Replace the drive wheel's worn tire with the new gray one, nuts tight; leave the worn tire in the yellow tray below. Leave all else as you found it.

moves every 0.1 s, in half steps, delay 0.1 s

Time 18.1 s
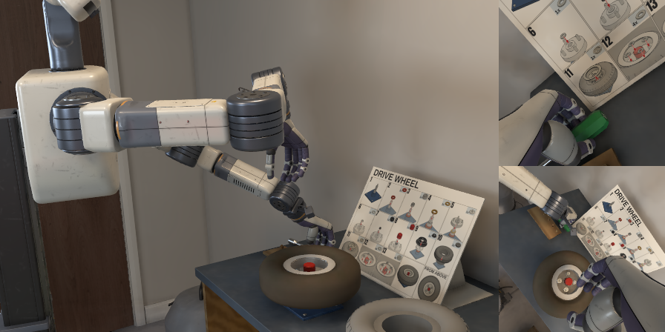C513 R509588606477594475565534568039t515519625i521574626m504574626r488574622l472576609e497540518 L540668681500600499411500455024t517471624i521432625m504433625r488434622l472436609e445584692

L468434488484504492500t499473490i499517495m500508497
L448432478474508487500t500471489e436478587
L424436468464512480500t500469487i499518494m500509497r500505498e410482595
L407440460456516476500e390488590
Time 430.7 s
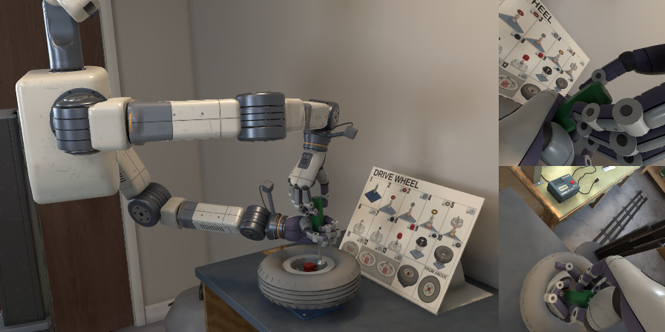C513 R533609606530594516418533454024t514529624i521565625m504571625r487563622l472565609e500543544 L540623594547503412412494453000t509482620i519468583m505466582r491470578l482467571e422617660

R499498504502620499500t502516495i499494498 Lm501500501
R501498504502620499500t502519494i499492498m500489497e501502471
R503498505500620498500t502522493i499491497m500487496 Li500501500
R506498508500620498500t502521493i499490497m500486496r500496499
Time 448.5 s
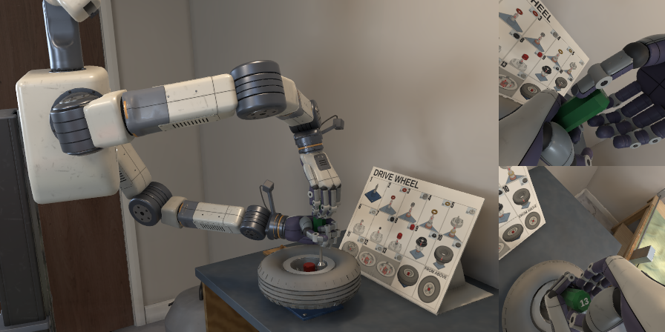C513 R533609606476594524566534433039t515520624i521574625m504574626r487574621l472576609e499529538 L540623594547503412412494453000t510482620i519469583m506467582r491470578l482467571e422617660

R502498507500380500500
R500500506500378500500
R500500506500378500500e498508468
R499502506500380500500
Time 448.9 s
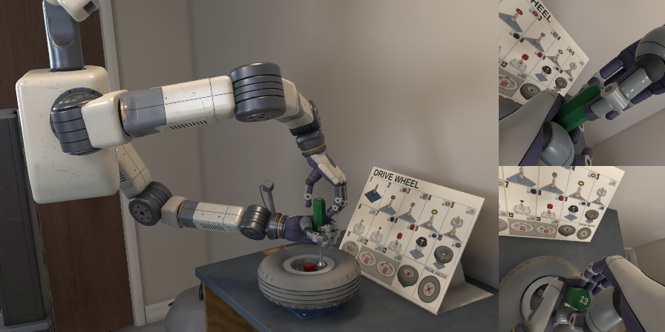C513 R533609607466594498594534505039t515520624i521574625m504574626r487574621l472576609e499530532 L540623594547503412412494453000t510482620i519469583m506467582r491470578l482467571e422617660

R499500506500380500500
R497500503500380500500e501526482
R495500503500380500500
R493502502500382500500e501528496
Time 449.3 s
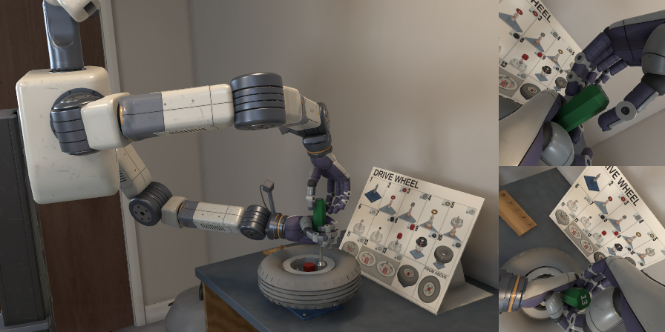C513 R533609607478594473560535572039t515520624i521574625m504574626r487574621l472576609e499534528 L540623594547503412412494453000t510482620i519469583m506467582r491470578l482467571e422617660

R493500502500380500500
R496500501500380500500
R494502499500380502500e504528524
R494500499500378502500
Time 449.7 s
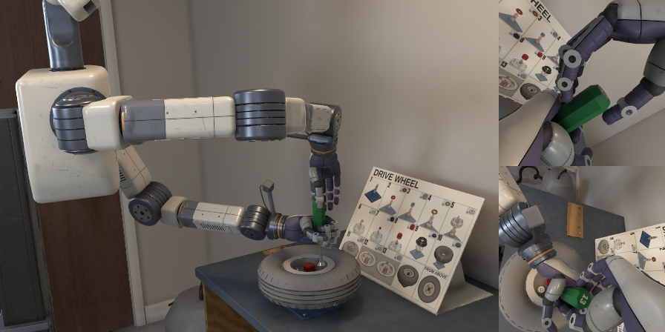C513 R533609607505594466487535593039t515520624i521574625m504574626r487574621l472576609e499541531 L540623594547503412412494453000t510482620i519469583m506467582r491470578l482467571e422617660

R495498497500378500500
R495500497500378500500e504512540
R497500495500380500500
R497500495500378500500e502500540
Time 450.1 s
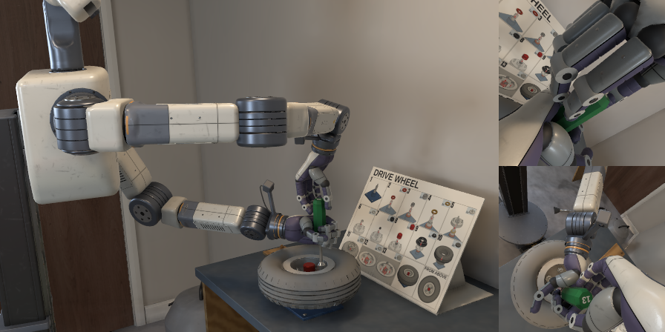C513 R533609606529594481422535552039t515520624i521574625m504574626r487574621l472576609e500544538 L540623594547503412412494453000t510482620i519469583m506467582r491470578l482467571e422618660

R500500494500380500500
R500502494500380502500
R502502492500380502500e499494520
R503500495500380500500e501486519
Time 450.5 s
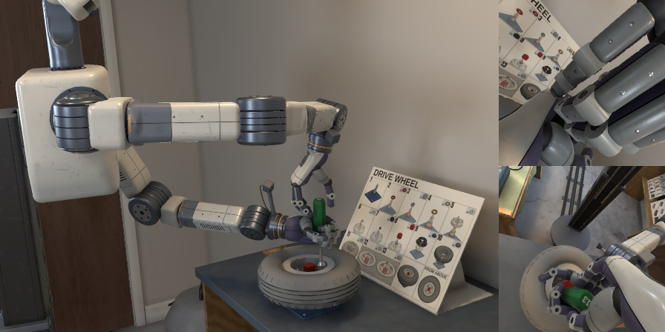C513 R533609606533594509409534477039t515520624i521574625m504574626r487574621l472576609e500544543 L540623594547503412412494453000t510482620i519469583m506467582r491470578l482467571e422617659

R505498495500380500500
R502498499500404500500
R500500498500448500500
hold
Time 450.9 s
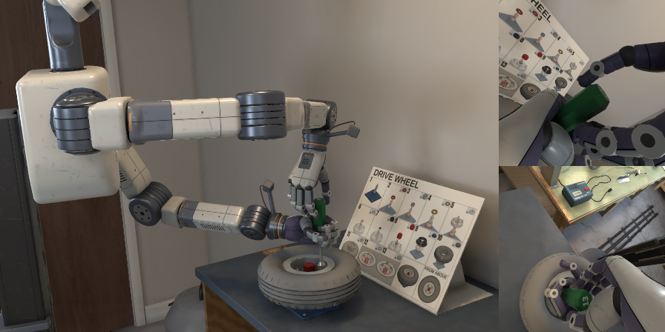C513 R533609606522594527441534427039t515520624i521574625m504574626r487574621l472576609e500542544 L540623594547503412412494453000t510482620i519469583m506467582r491470578l482467571e422617660

hold
hold
R500500502500506500500t500505501i500495500m500494500r500495500l500495500
R500500502500512500500
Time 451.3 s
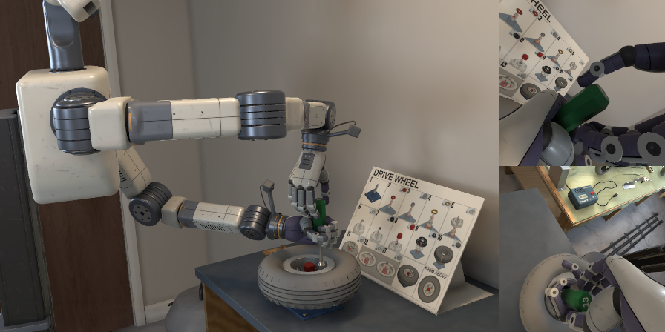C513 R533609606522594527441534427037t515521624i521573625m504573626r487573621l472575609e500542544 L540623594547503412412494453000t510482620i519469583m506467582r491470578l482467571e422617660

R498500501500528500500t500505500i500495500m500494500r500495500l500495500e501498504
R498500501500550500500t500506500i500495500m500495500r500495500l501495500
R497500503500580500500t500509498i499496499m500497499r500494500l501494500
R499500506500604500500t502526491i499488496m501493496e500510494
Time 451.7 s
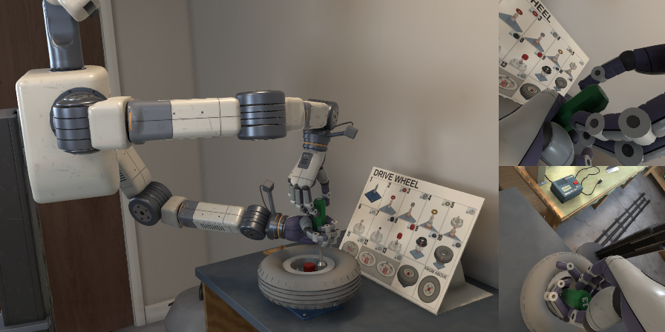C513 R533609606529594518420534451028t515525625i521567625m504568626r487566621l473568609e500543544 L540623594547503412412494453000t510482620i519469583m506467582r491470578l482467571e422617660

R499500506500616500500t504539483i499481493m501489495
R500500506500620500500t504533486i499482494e501502482
R501500504500618498500i499481494m501486496r500499500l500499500
R503500505500622498500t503530487m501486495
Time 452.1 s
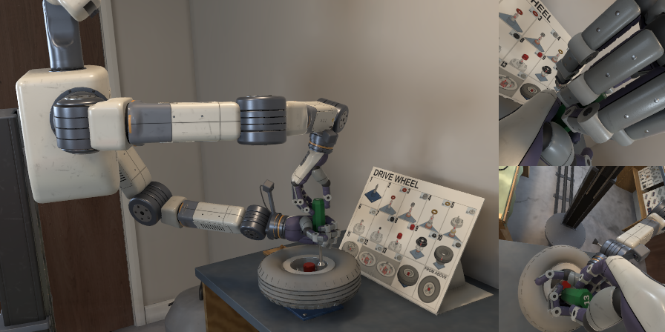C513 R533609607532594490409534525024t516529624i521568625m504570626r487563621l473565609e500544541 L540623594547503412412494453000t510482620i519469583m506467582r491470578l482467571e422617659

R503500505500620498500t503528490i499483495e498496458
R508500502499620498500t502524491i499485496m500487496
R508500502499620498500t502522492i499486496m500488496e498480460
R508500502499620498500t502520493i499487496e497476464
